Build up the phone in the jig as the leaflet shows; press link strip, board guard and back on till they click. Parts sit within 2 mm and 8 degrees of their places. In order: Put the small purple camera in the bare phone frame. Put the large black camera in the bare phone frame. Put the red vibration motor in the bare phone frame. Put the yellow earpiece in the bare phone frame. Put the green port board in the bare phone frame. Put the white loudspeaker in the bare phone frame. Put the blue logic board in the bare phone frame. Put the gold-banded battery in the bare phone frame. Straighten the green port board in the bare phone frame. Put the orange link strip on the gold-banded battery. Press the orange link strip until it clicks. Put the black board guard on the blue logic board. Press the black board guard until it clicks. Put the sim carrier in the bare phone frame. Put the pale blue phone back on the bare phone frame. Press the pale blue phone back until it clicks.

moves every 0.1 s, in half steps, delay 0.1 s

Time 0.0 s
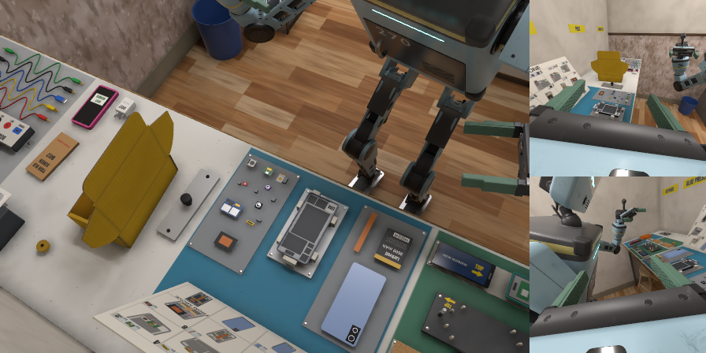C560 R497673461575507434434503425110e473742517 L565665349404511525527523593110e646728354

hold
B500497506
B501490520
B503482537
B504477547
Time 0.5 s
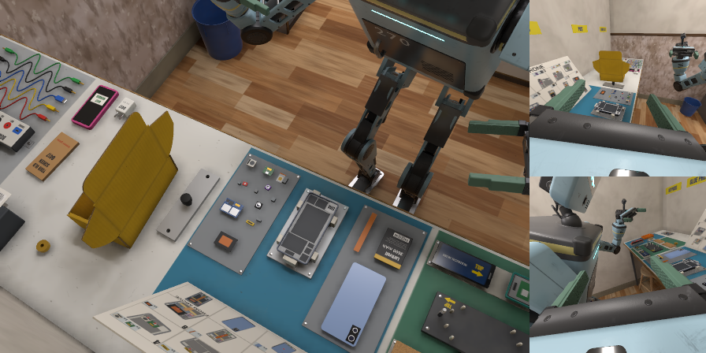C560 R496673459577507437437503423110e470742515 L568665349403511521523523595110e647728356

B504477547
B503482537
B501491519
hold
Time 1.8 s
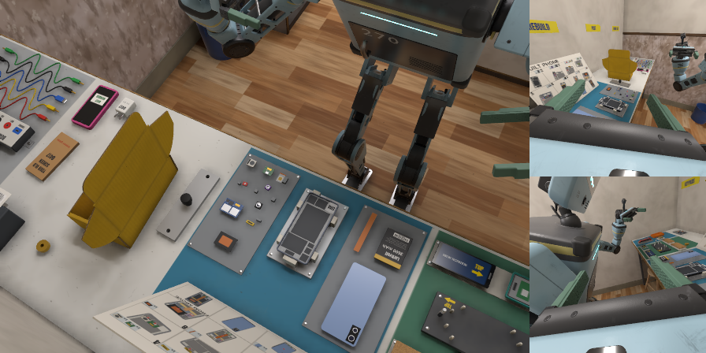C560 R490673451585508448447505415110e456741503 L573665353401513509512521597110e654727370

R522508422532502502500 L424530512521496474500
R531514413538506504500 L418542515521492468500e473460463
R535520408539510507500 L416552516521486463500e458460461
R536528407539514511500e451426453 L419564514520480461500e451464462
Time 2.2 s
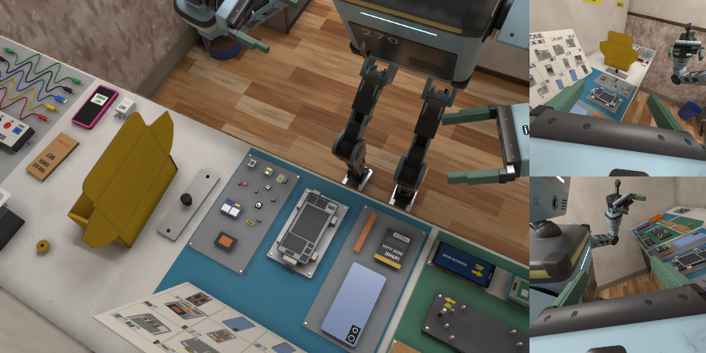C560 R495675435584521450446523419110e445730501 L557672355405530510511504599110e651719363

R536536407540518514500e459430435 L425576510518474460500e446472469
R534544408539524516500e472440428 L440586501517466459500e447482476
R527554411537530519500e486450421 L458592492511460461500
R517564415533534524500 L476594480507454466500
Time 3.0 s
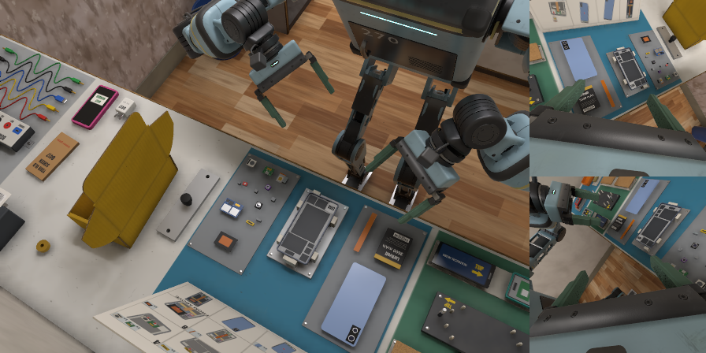C560 R504698397549568445413536467110e437708472 L539708350438574474454492588110e635714356

R434572452510548531500 L541552455493462490500
R418566463505548528500 L534536465495472496500
R410556472498546528500 L523522478496482498500
R411546483497540525500 L512510488
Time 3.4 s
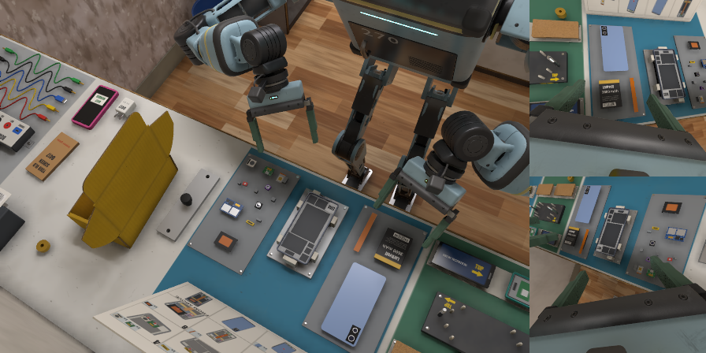C560 R491714386512580441401517503110e438708468 L547721340454577456430499571110e639718359

R423532491495530520500
R442520498496522514500
R461512500498514510500
R480506500
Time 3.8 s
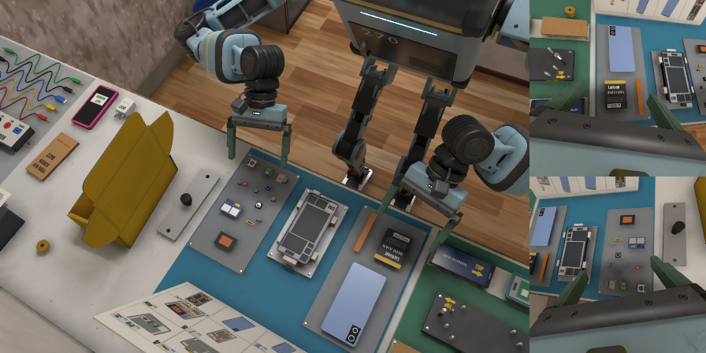C560 R474721384485578439404502526110e438710472 L549722339456576453427500568110e641718359

R494502499499502502500
R500500500
L500500500500498500500
hold
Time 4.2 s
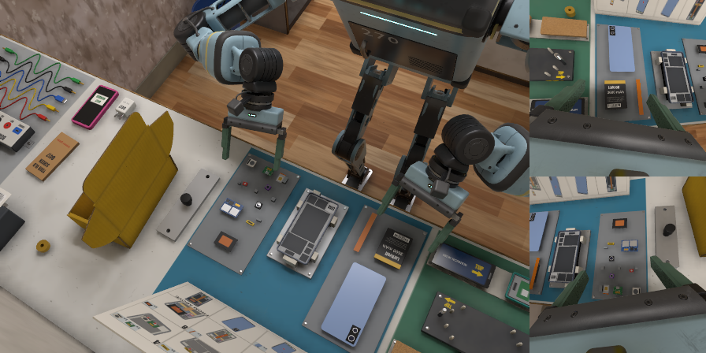C560 R471722384481577439404500529110e437710473 L549722339456576453427500569110e641718359

hold
R509512495500506500500
R517528488500516500460
R521542483500530500460
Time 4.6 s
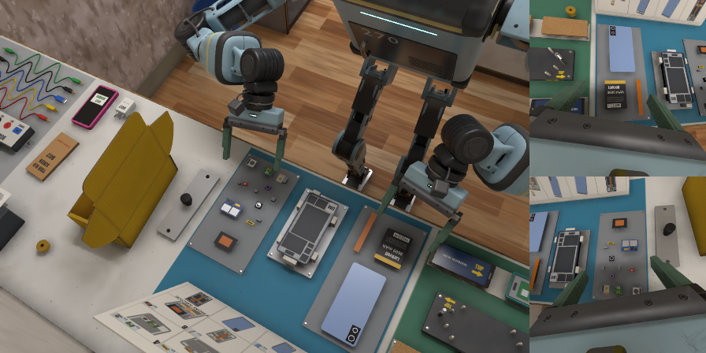C560 R472723383480577439405500531110e438711472 L549722339456576453427500568110e640718359

R523550484500540500460e530520443
R519550487500544500460e523502445
R512548492500542500460e520492452
R506540496500530500472e515494467
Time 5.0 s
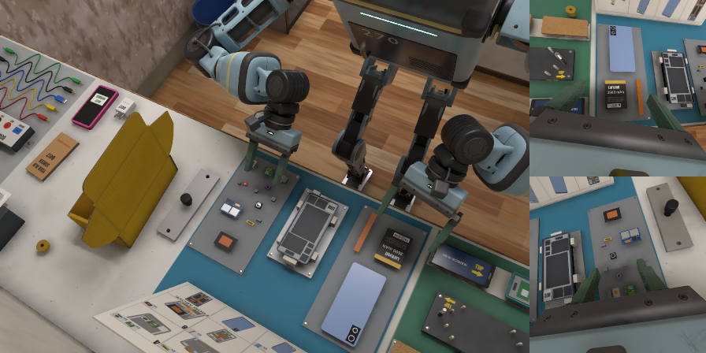C560 R477733380464577447417500556059e444714461 L549722339456576453427500568110e640718359

R503530499500518500500e508498482
R500520500500510500500e502496492
R500512500e499492497
R500506500e497494501
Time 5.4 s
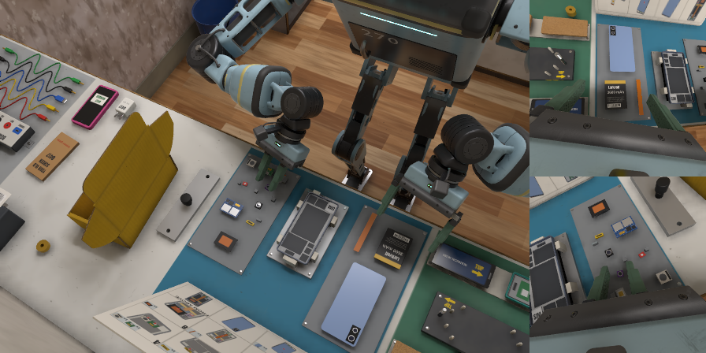C560 R477740379456577453428500569031e446713456 L549722339456576453427500568110e640718359

hold
hold
hold
R500500500500500500490
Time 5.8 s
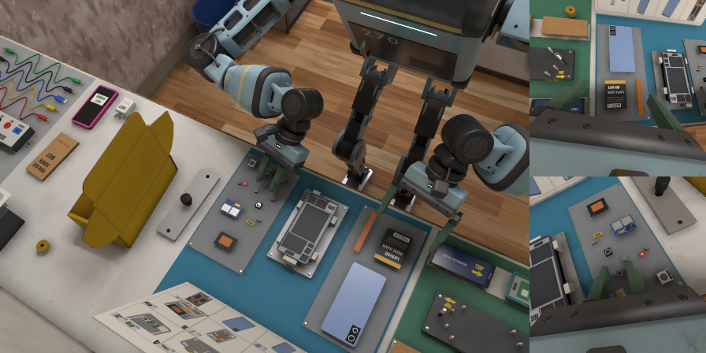C560 R477741379456577454428500569031e446713456 L549722339456576453427500568110e640718359

R500504500500498500500
R500510500501496498500e494490504
R500512500e492484503
R498510499e494486499
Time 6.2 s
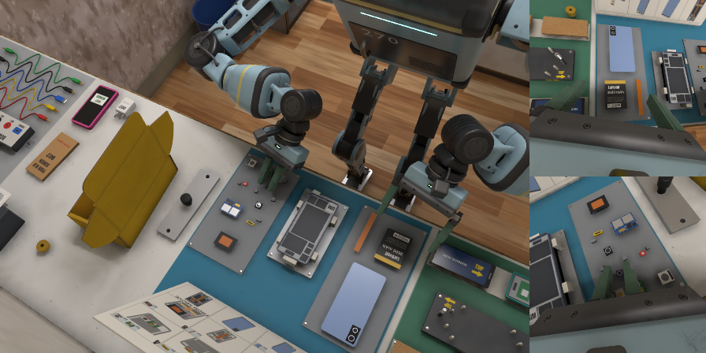C560 R477742379457577453426500568021e445712457 L549722339456576453427500568110e640718359

R500510500e496488498
R500506500e496488498
R500504500e498492499
hold
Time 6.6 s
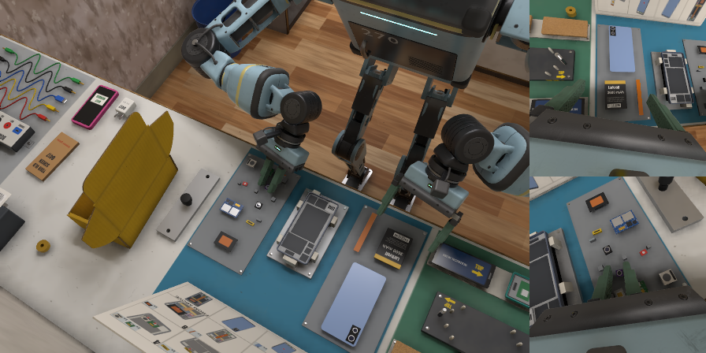C560 R477744379457577453426500568021e444709456 L549722339456576453427500568110e640718359

hold
R500500500500500500497
R500500500500500500496
hold
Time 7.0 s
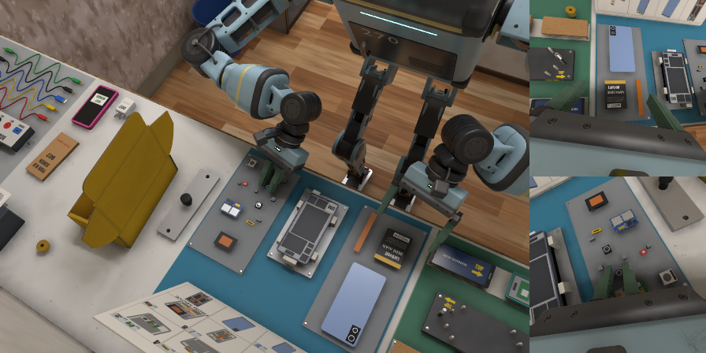C560 R477744379457577453426500568017e444709457 L549722339456576453427500568110e640718359

R500500500500500500497
hold
R500500500500500500497
hold
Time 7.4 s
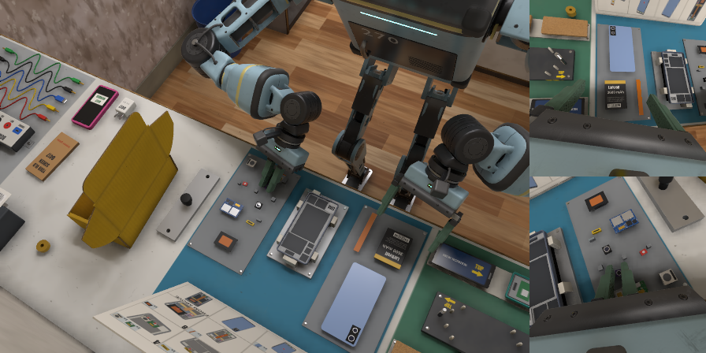C560 R477744379457577453426500568012e444709457 L549722339456576453427500568110e640718359

hold
R500498500
R501484498500498500500e495482496
R502466496e492460488
R507452484500494500500e499458478
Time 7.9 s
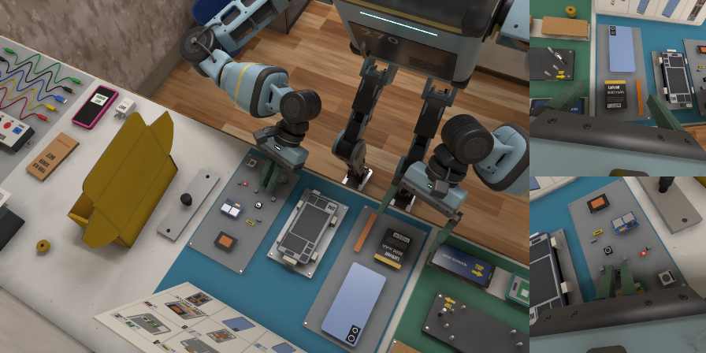C560 R477742379457577453426500567012e443707456 L549722339456576453427500568110e640718359

R518446464500492500500e509466467
R531460442500490500500e525478450
R539480423500490500500e536486442
R545494417500488500500
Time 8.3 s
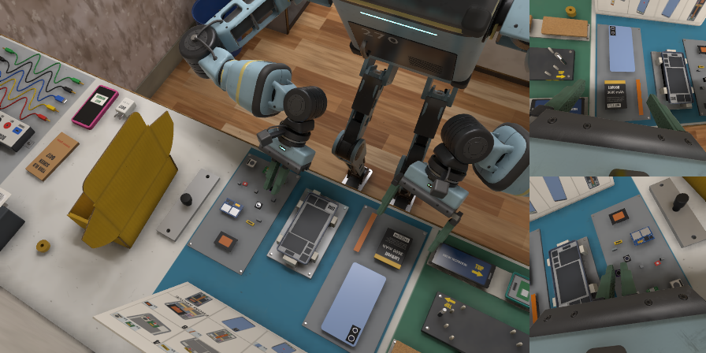C560 R482733370460577450422500562012e445700449 L549722339456576453427500568110e640718359

R546498413500488500500
R546500413499488502500
R545500415497488501500
R540502422498490499500
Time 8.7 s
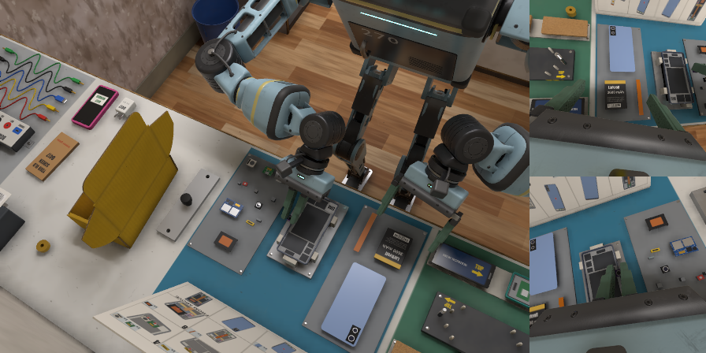C560 R492732351464577447417499555012e456698435 L549722339456576453427500568110e640718359

R536504431498492499500
R528510449500492500500
R517516468
R507516485
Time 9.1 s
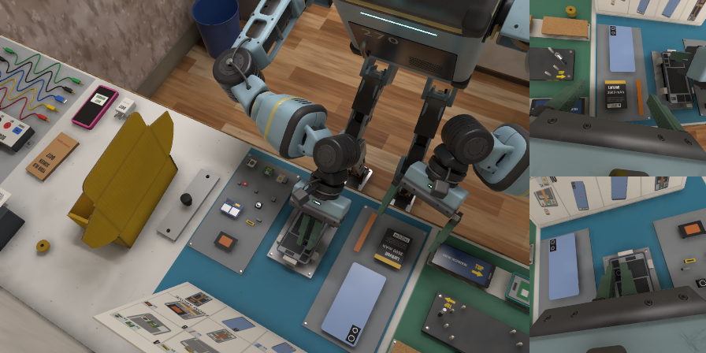C560 R500734337468577446414500550012e467698427 L549722339456576453427500568110e640718359

R502512496
R500506500498498499500
R500504500
hold
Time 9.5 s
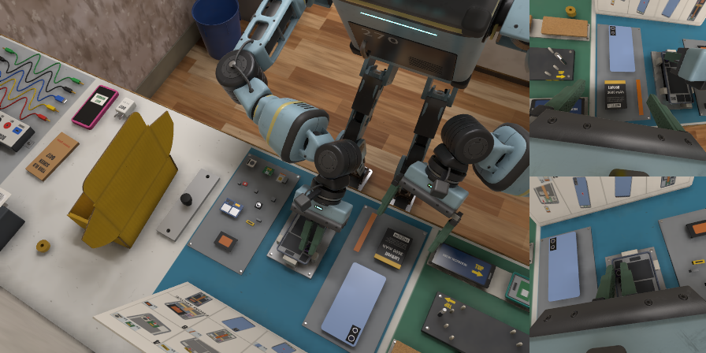C560 R500736336469577445413500550012e468699426 L549722339456576453427500568110e640718359

hold
R498502499
R498506499
R498508499
R500506500
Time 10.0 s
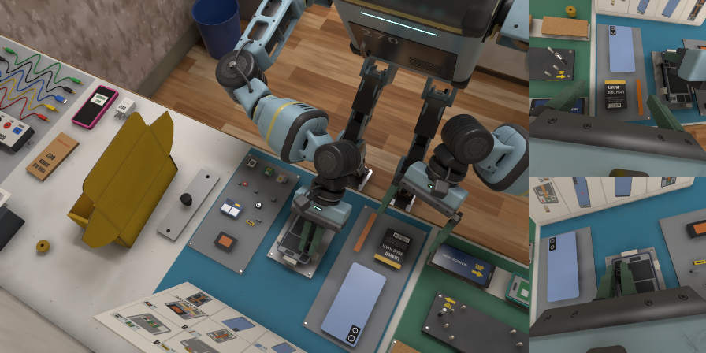C560 R500737336469577445413500550012e468699426 L549722339456576453427500568110e640718359

R500504500
hold
hold
R500500500
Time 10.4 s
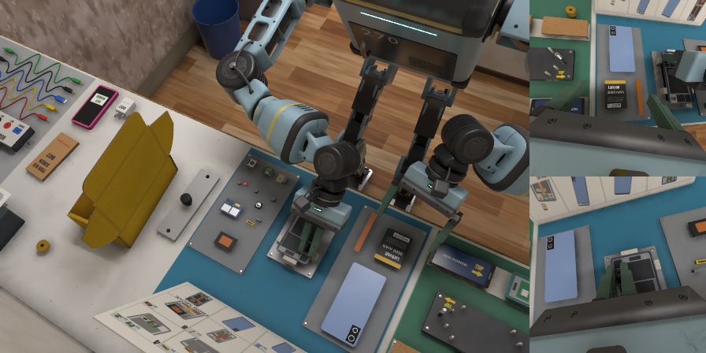C560 R500738336469577445413500550012e468700426 L549722339456576453427500568110e640718359

hold
hold
R500500500500500500504
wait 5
R498484505
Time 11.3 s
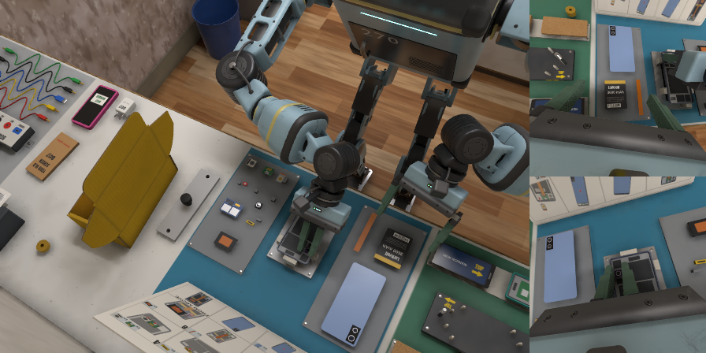C560 R500738336469577445413500550015e468700426 L549722339456576453427500568110e640718359

R488470517500500500515
R466472535
R448484555500498500500
R437492570499496502500e424494564
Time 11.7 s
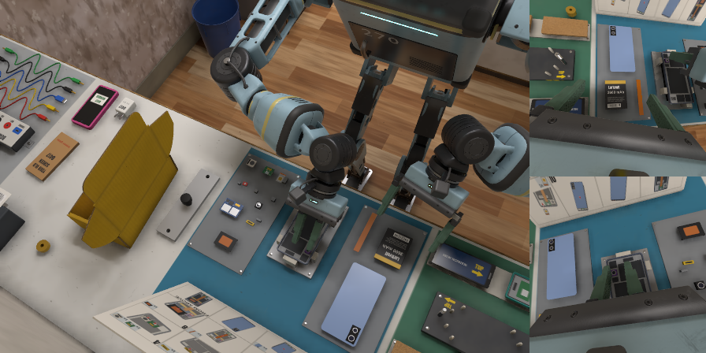C560 R497733340468577445413500549030e464698429 L549722339456576453427500568110e640718359

R435498576
R433500575500498500500
R434506573500498500500
R441518566500498500500
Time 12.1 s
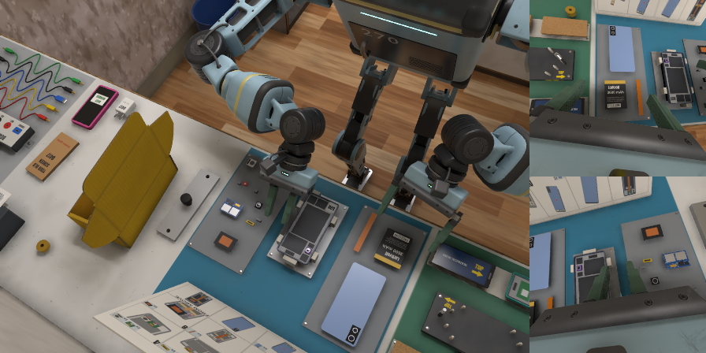C560 R482732356469576443412500547030e448698444 L549722339456576453427500568110e640718359

R454528552500498500500
R473534530500498500500
R491534511
R498526504
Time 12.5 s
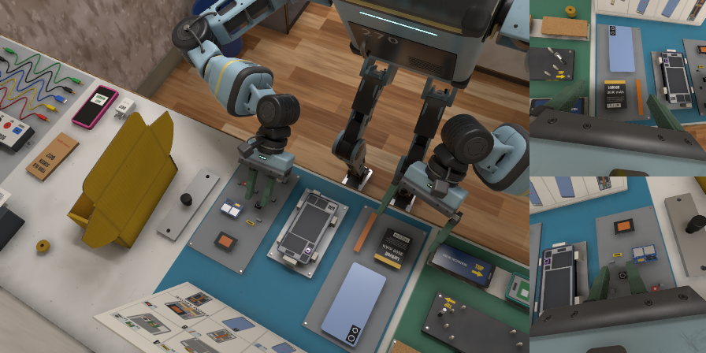C560 R472737367470576442411500546030e440700458 L549722339456576453427500568110e640718359

R500514500
hold
hold
hold
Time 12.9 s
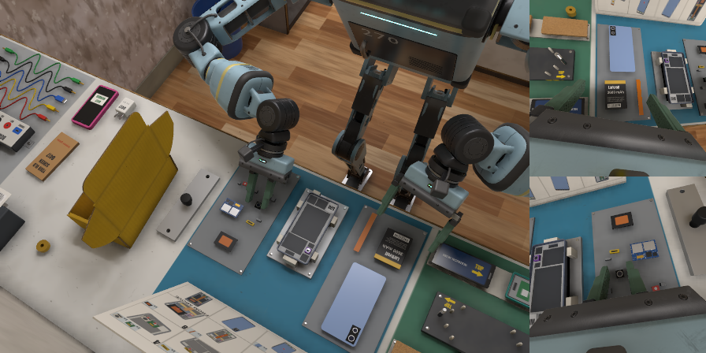C560 R472741368470576442411500546030e440702459 L549722339456576453427500568110e640718359

R500502500500498500497
R500506500500496500496
R500510500
R500512500500498500497
R500512500
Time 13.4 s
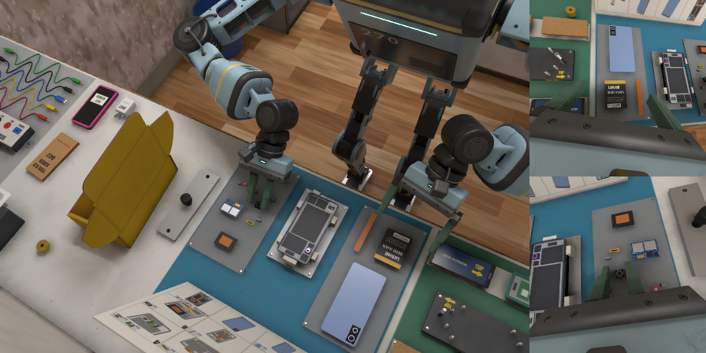C560 R472742368471576442410500544026e440703460 L549722339456576453427500568110e640718359

R500510500
R500506500
hold
hold
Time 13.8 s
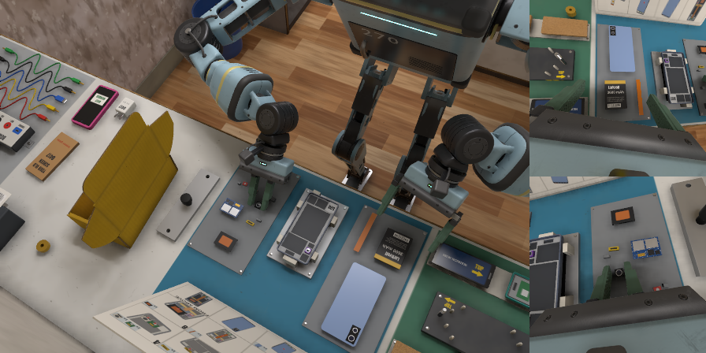C560 R472744368472576442410500544023e440704460 L549722339456576453427500568110e640718359

R500500500500500500497
hold
hold
R500500500500500500497
hold
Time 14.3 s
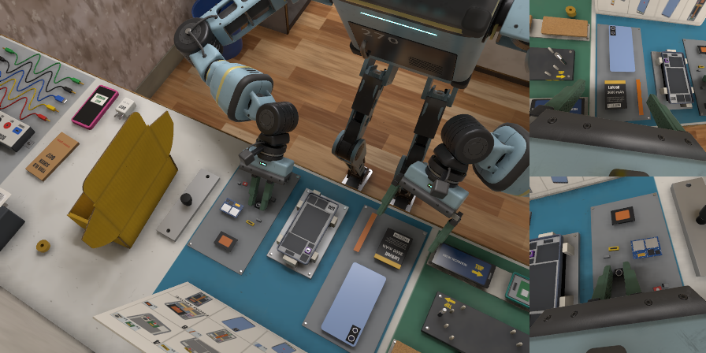C560 R472744368472576442410500544020e440704460 L549722339456576453427500568110e640718359

R500500500500500500497
hold
R500500500500500500497
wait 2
R500500500500500500496
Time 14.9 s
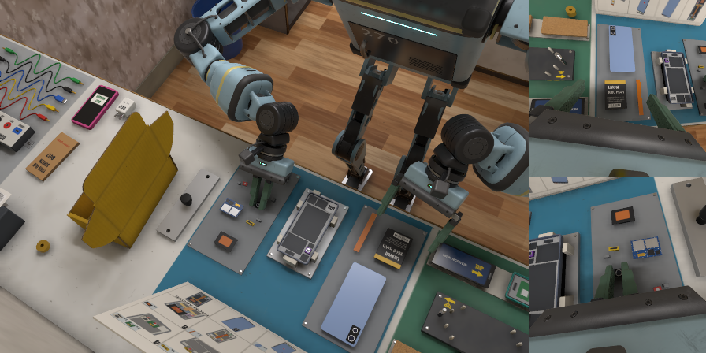C560 R472744368472576442410500544014e440704460 L549722339456576453427500568110e640718359

R500488500500500500508e497486497
R501470498
R508454488500502500500
R518446475
